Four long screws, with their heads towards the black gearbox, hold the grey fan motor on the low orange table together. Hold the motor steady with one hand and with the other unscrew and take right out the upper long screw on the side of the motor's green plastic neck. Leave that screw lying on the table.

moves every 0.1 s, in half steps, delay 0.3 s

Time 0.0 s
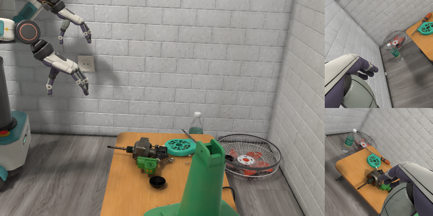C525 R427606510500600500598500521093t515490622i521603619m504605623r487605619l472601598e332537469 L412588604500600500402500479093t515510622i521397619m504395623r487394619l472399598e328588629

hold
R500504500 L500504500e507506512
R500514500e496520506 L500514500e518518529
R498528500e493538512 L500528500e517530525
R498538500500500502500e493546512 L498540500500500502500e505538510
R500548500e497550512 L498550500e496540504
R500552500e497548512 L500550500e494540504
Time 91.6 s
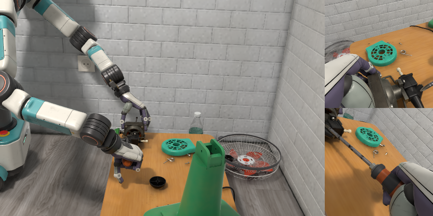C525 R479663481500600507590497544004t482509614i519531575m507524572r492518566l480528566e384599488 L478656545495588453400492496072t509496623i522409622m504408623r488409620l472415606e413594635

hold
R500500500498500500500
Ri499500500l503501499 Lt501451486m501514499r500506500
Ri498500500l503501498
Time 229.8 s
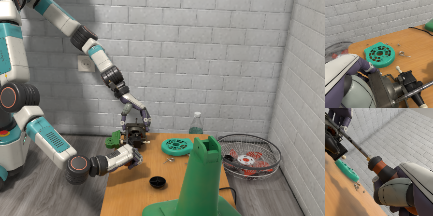C525 R489662491578557526544420541000t536578580i519531574m506528573r491526569l481529564e392612508 L479656543496588453400493496074t514492623i522402621m505405623r488405620l472409604e414592634

R498504492499500512500
R499506490499500518500
R495512490498500530500
R488516491495500550500e433508478
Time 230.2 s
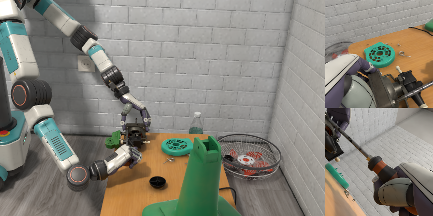C525 R490661491583549527537416540000t536578580i519531574m506528573r491526569l481529564e395610507 L479656543496588453400493496074t515492623i522402621m505405623r488405620l472409604e414593634

R484518497495502564500e428496460
R482516499494502566500e447476445
R478516499496500568500e474458432
R476512499496500568500e500444428
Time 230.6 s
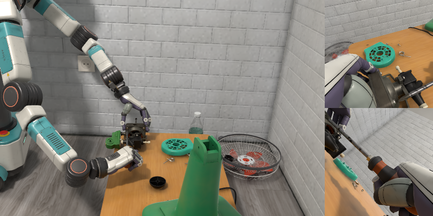C525 R487665489564572526560432542000t536578580i519531574m506528573r491526569l481529564e384611503 L479656543496588453400493496074t515492623i522402621m505405623r488405620l472409604e414592633

R476508499496500568500
R474504499496500568500
R472502497496502570500
R472498497494502570500
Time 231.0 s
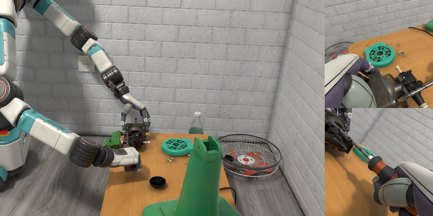C525 R481669489520595521585472545000t536578580i519531574m506528573r491526569l481529564e383600488 L479656543496588453400493496074t516492623i522402621m505405623r488405620l472409604e414593633

R474494497494502568500
R474492497496500568500
R478488497497500560500
R486488503498500542500
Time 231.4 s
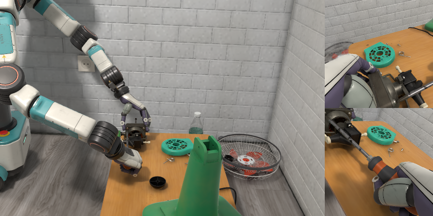C525 R474670488476595518588514544000t536578580i519531574m506528573r491526569l481529564e393592484 L479656543496588453400493496074t516492623i522402621m505405623r488405620l472409604e414593633

R494492506499500524500
R498498504
hold
R500500502
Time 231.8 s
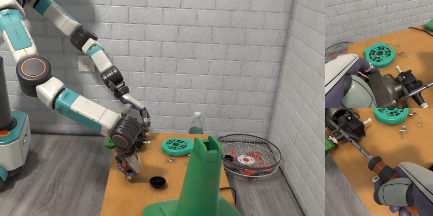C525 R468668487438577515574551543000t536578580i519531574m506528573r491526569l481529564e410588491 L479656543496588453400494496074t516492623i522402621m505405623r488405620l472409604e414593633

hold
hold
R502498502500500498500
R502498504500500496500
R502498502502500494500
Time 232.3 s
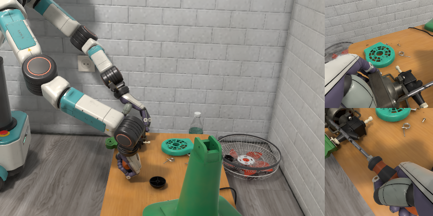C525 R467667488435574515572555543000t536578580i519531574m506528573r491526569l481529564e412588492 L479656543496588453400494496074t516492623i522402621m505405623r488405620l472409604e414593633

R502498502502500494500
R502500504500500496500
R502500504500500496500 Lm500519499r501505500
hold
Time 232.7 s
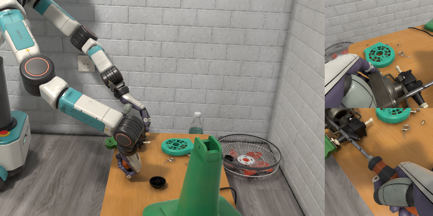C525 R468667488437576515573553543000t536578580i519531574m506528573r491526569l481529564e410588491 L479656543496588453400494496074t516492623i522402621m505405623r488405620l472409604e414593633

hold
R500500502 Lr500506501
R502500504500500496500
R508504506501500476500
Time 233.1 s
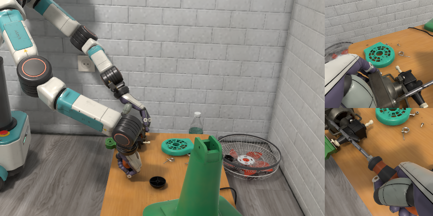C525 R468667489439578515575551543000t536578580i519531574m506528573r491526569l481529564e409588490 L479656543496588453400493496074t516492623i522402621m505405623r489406620l472409604e414593633

R516506507502500456500
R520506507505500446500
R522504507505498444500
R522502507503500444500t503503502i500500499
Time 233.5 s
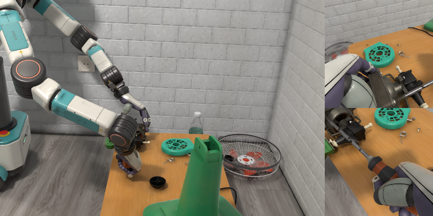C525 R469668489449584516580541543000t536578580i519531574m506528573r491526569l481529564e405589488 L479656543496588453400493496074t516492623i522402621m505405623r489406620l472409604e414593634

R522500507503500444500t500504502i500501498
R520498505503500444500t498505500i500501497
R520496505503500444500t495507493i500501494
R520494505503500446500t494507488i501500493
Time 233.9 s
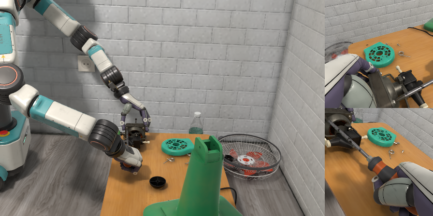C525 R476669490487597520590503544000t538578582i519531575m506528573r491526569l481529564e390593484 L479656543496588453400493496074t515492623i522402621m505405623r489406620l472409604e414593634

R520494505503500446500i501500492
R518492503503502444500
R516490505503502444500 Lr499505500
R516488505503502446500
